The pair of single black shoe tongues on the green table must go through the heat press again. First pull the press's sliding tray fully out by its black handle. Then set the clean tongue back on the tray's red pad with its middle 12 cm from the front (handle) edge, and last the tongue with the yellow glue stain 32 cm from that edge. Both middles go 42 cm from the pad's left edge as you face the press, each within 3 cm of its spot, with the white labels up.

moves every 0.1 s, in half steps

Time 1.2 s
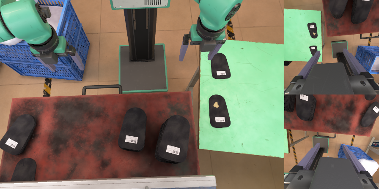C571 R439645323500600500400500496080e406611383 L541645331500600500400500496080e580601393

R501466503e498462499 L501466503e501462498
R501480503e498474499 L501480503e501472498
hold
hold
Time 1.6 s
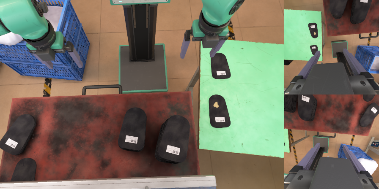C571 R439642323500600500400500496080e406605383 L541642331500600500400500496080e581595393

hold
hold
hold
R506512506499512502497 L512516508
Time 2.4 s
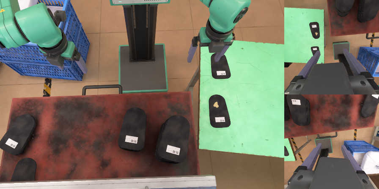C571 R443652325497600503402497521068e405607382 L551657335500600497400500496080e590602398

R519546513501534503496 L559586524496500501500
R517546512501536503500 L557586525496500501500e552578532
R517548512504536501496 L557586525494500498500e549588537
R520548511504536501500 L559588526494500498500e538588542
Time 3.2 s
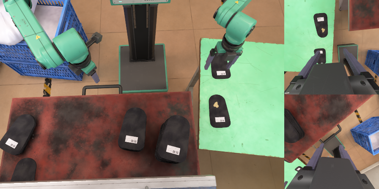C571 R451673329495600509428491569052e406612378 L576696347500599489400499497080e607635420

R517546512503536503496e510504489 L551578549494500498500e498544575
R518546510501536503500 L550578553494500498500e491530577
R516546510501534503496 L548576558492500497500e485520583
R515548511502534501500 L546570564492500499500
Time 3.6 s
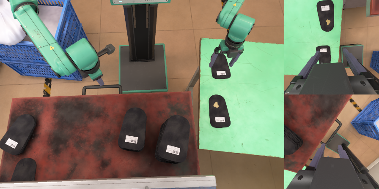C571 R455684331496599512449487585044e408613376 L587713359500599484400500497080e605643439

R516548510502536501500 L543568572492500499500
R518554510503536503500 L540566575492500499500e467496580
R520560511503534503497 L537562578492500499500e469474568
R520562511501534503500e506538483 L535558577492500497500e473460554
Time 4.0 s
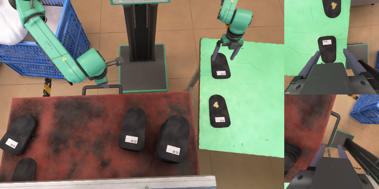C571 R459697333497599516474484595041e411617372 L596728376500597478400499497080e598642457

R520558511501534503500e503542484 L532552574492500497500e480454535
R514552509501532503500 L524540561494500500500e489456520
R513542506500526500500 L516528541e497470508
R507524504500514500500 L508514522498500499500e499486502
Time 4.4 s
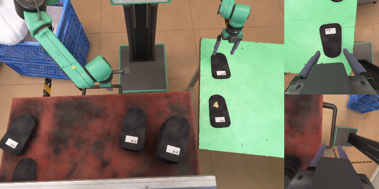C571 R463708334499599517496483598041e412624369 L601736387500597474400500498080e595633462

R501506503
hold
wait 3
R497498503 L497496501
R497496503
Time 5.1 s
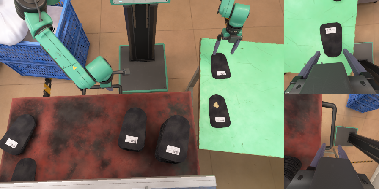C571 R463708334499599517496483598041e412624369 L601736387501597474400500498080e595633462

hold
hold
hold
R498522506
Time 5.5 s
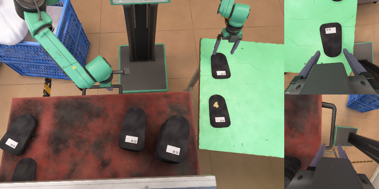C571 R463708335499599517496483598041e412624369 L601736387501597474400500498080e595633462

R499544510
R497558514
R497562514
R497558514e496536499
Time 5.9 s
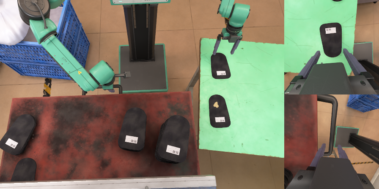C571 R463721337499598517496483598041e413629368 L601736387501597474400500498080e595633462

R498546512
R498524506
hold
R497500501
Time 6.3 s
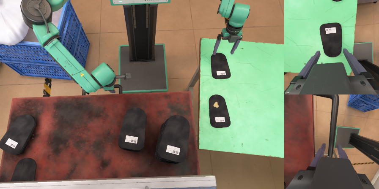C571 R463726338499598517496483598041e413634367 L601736387501597474400500498080e595633462

R499500502500500500460
hold
R497498501
R497496508
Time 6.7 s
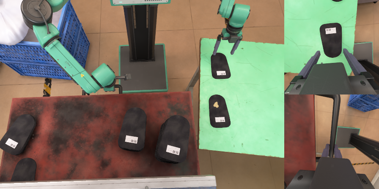C571 R463726338499599517496483598016e413634367 L601736387501597474400500498080e595633462

R497496509
R497496528504500499500
R496496549508500501500
R495496578515500501500
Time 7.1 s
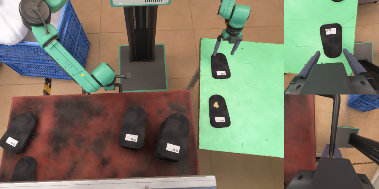C571 R463726340499598519496481598016e411633368 L601736386501597474400500498080e595633462

R495496597519502500500
R493496607521502501500
R495498604519500500500
R495498597519500500500e480520514 L499498504
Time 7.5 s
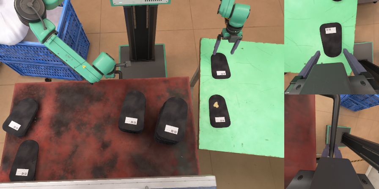C571 R462726358499596529496471596016e407634371 L601736387501597474400500498080e594633463

R495498591521502501500
R494498587521502501500
R495500585519502500500
R494500574515500501500 L498496506
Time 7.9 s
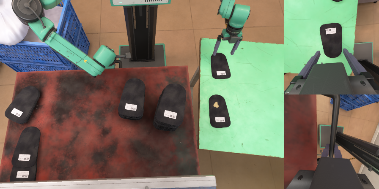C571 R461725372498592538496462592016e403636374 L601736387500597474400500498080e595633462

R496500562
R496500549508502501500
R496500543
R497502541
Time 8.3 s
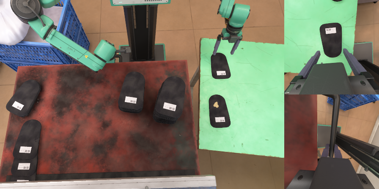C571 R461725379498592540496460592016e402637376 L601736387501597474400500498080e595633462

R497502541
R497502541
hold
hold
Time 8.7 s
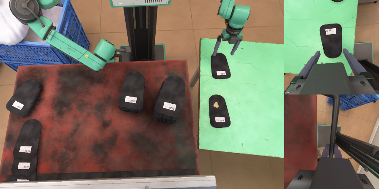C571 R461725379498592540497460592016e401637376 L601736386501597474400500498080e595633462

R496498524502500501510
R496496511500500500518
R497496508
R500494494
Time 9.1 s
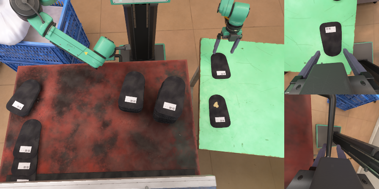C571 R461725381498592539497461592034e401637377 L601736389501596473400500498080e595633463

R499480483
R500458475
R497438472
R488424473498500499500
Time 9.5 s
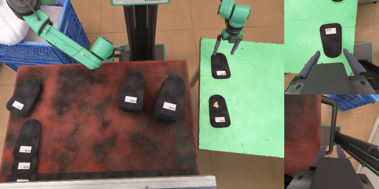C571 R460714374498592539497461592034e400634377 L601736387501597474400500498080e595633462

R463426477494494498500
R437434479492488497500 L497500501
R415446482491486497500 L491512484e517508476
R402458484489486496500 L486526466501498498500e532512454
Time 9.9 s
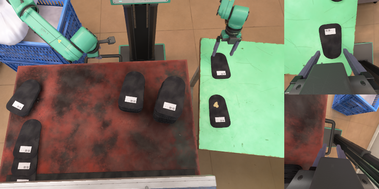C571 R446701370498594533488467594034e392630389 L600738385501597474400500497080e597634460

R398470485491486497500 L485534457499498496500e537516439
R395476486492488497500 L486536461499500496500e535512434
R393482485494490498500 L489534475e526506441
R391486486494490500500 L495530490e517504457
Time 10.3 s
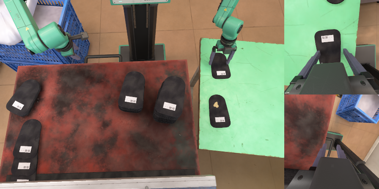C571 R423696365499596527479474594034e384634408 L598746378503597474400502497080e604636446

R390488488494490500500 L498528499e511504466
R390488488494492500500 L499526502500500500497e508504471
R394490488496492501500 L499514502e506500483
R404490485496492501500 L499514502499500502491e504498487
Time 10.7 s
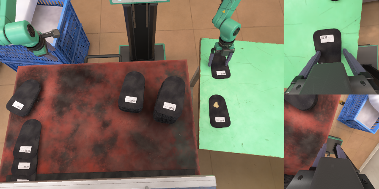C571 R400693363500598522473479594034e383638418 L598749377505596474400505497073e605636441

R427492486497494501500 L504514501
R448494491497496501500 L504512499
R523500501500502500500 L505502497500500500500
hold
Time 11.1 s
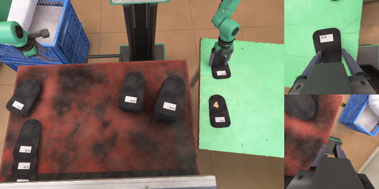C571 R396693362501598521472480594034e383639420 L598749377507596474400506497069e605636440

R519498500501500503500 L505502497499500502503
L501502503
hold
hold
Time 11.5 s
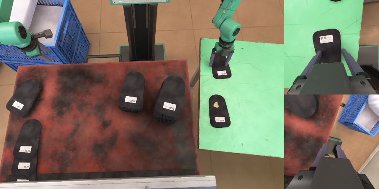C571 R396693362500598522472479594034e383639419 L598749377506596473400505497071e605636440

L499506502501502504500
L501512503502502507494
hold
hold
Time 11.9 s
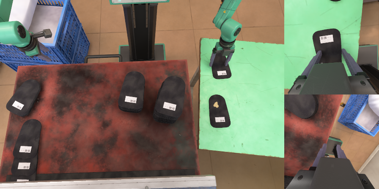C571 R396693362500598521472480594034e383639419 L598749377505596474400504498069e606636440

hold
hold
hold
R504498499 L501514503501500504506e504498489
L503514503501500504490e504498487
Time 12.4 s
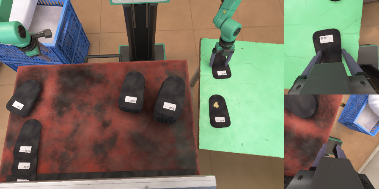C571 R396693362500598521472480594034e383639419 L598749377505596473400505498069e606635440

hold
hold
L505502497499500502506
hold
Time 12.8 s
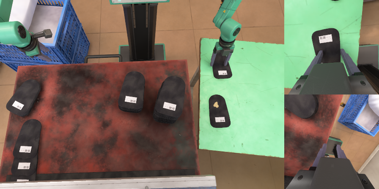C571 R396693362500598521472479594034e383638419 L598749377506596474400505498067e606635439

hold
hold
L500502500
L500502500500500500490
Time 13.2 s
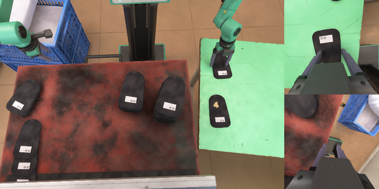C571 R396693362500598521472479594034e383638419 L599749377505596474400505498068e606635439

L502506501499500502500
L503510499501500504485
L506512500
L506514500501498504488e504498489
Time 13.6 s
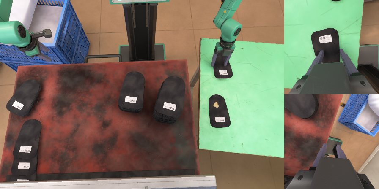C571 R396693362500598521472480594034e383638419 L599749377505596474400505498055e606635439

L513514500501498503500e502494488
L515514501502500501481e501500490
L505504497
L494506498499500504512
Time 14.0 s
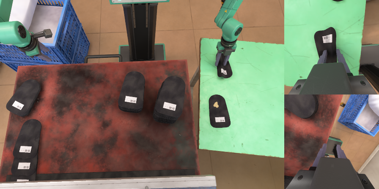C571 R396693362500598521472480594034e383638419 L601748377507596474400507498029e606634439

hold
hold
hold
hold
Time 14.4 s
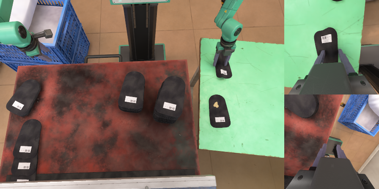C571 R396693362500598521472479594034e383638419 L600749377506596474400506498045e606634439

L501502498499500502490
L501504498499500502490
L501504498499500502490
L499506497499500502490
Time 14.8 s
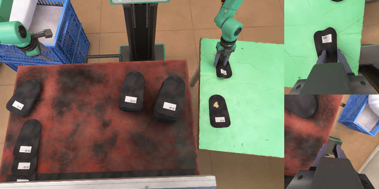C571 R396693362500598521472480594034e383638419 L600748377506596474400506498037e606634439

L501506498499500502490
L503508499501500503490
L503510499501500503490
L501510498499500502490
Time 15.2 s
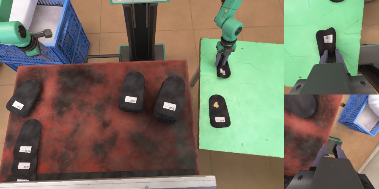C571 R396693362500598521472480594034e383638419 L600747377506596474400506498024e606633439

L501512498499498502490
L501514498501498503490
L501514498501500503490
L500514500501500504490
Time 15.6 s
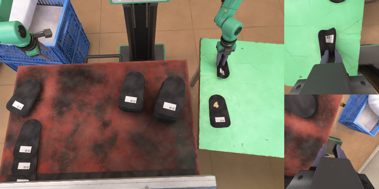C571 R396693362500598521472480594034e383638419 L600747377507596474400507498020e606633439

L500516500501498504490
L500516500501498503490
L502516501501498503492
L502514501501498504503
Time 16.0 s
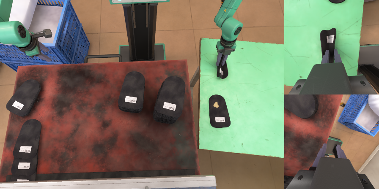C571 R396693362500598521472480594034e383638419 L600747377507596473400507498015e606633439

L502510501
L500504500501498503524
L501496496
L499484497499500502523
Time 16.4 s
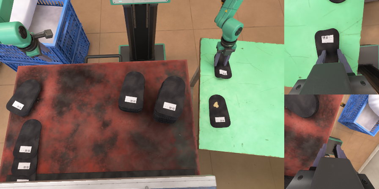C571 R397693362500598522472479594034e383639419 L600747376506596474400505498038e606633439

L499472502
L501462515499500502519
L501454534501500504500
L501458547500498506500
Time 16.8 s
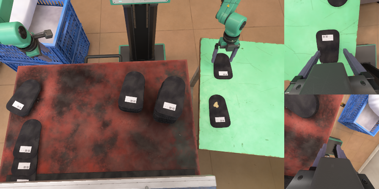C571 R396693361500598522472479594034e383638419 L600739380504596474400503497080e603627445

L502470545499498508500
L502482532
L501494515501500503500
L501500504
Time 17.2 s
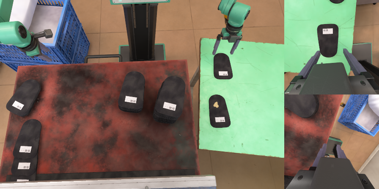C571 R396693362500598521472479594034e383638419 L600735387500596474400499497080e600620450

hold
hold
hold
hold
L501502504
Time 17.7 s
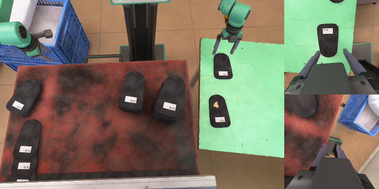C571 R396693362500598522472479594034e383638419 L600735387500597474400499497080e600620450

hold
hold
hold
L503516484501502498500
L505532468501506498500
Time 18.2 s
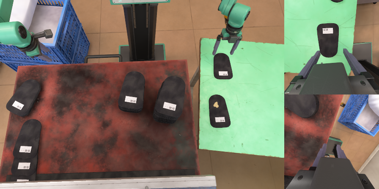C571 R396693362500598521472479594034e383638419 L601737386500597474400500497080e601622449

L504540463499506497500
L505542468499506496500
L503538480
L501530492
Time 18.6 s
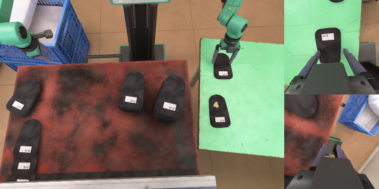C571 R397693361500598522472479594034e383638419 L601746379501597474400502502080e605630440

L500526500
L499526502500500500497
L499516502
L502516501501500504489
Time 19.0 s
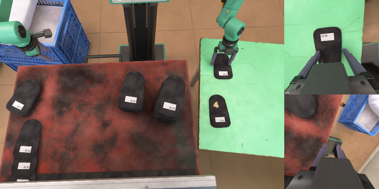C571 R396693362500598521472480594034e383638419 L601749378503596474400504502080e606633438

L504516501
L506516502
L506516502501500504500
hold
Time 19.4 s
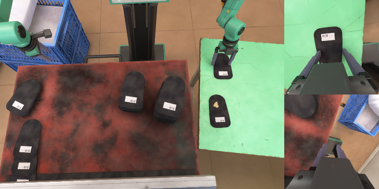C571 R396693362500598521472480594034e383638419 L602749378504596474400504502075e606633438

hold
hold
hold
hold
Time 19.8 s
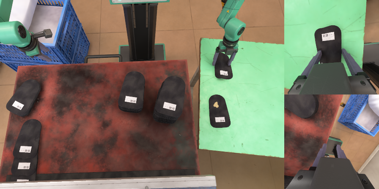C571 R396693362500598521472480594034e383638419 L602749378504596474400505502070e606633438

hold
L499514502502500507495
L502514501500500506490
L504514501
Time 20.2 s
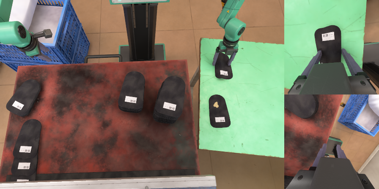C571 R396693362500598521472480594034e383638419 L603749378505596474400505501064e606633438

L502514501500500506489
L502514501
L497514501503500505488
L501514503
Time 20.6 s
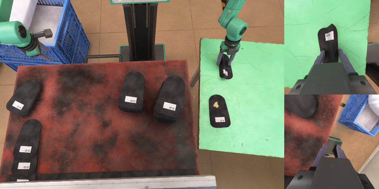C571 R396693362500598521472480594034e383638419 L605749378506596474400506501046e606633438

L496514501500500506481
L497512501501500504500
L489512502500502506478
L489510502
